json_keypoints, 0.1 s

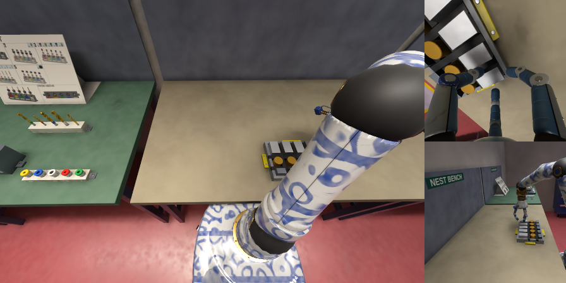R 360 -286 923, -1 4 -100, 53 -85 -4, 47, tips 0 -31 147, 27 16 147, -27 16 147. Base. Head 0 55. Camera 12 151 1417, 57 0 -82, 0 -100 0
{"arm": {"points": [361.7, -290.6, 1043.1, 342.4, -257.9, 924.5, 377.4, -314.4, 921.9], "thumb": [0.0, -31.2, 146.9], "index": [27.0, 15.6, 146.6], "middle": [-27.0, 16.1, 146.7]}, "base": [0.0, 0.0, 0.000], "head": [0.001, 0.961]}

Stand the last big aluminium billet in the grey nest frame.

{"arm": {"points": [361.7, -290.6, 1053.9, 341.8, -256.8, 935.4, 378.1, -315.5, 932.7], "thumb": [0.0, -34.2, 146.9], "index": [29.0, 16.6, 146.6], "middle": [-29.0, 17.1, 146.7]}, "base": [0.0, 0.1, 0.000], "head": [-0.002, 0.960]}
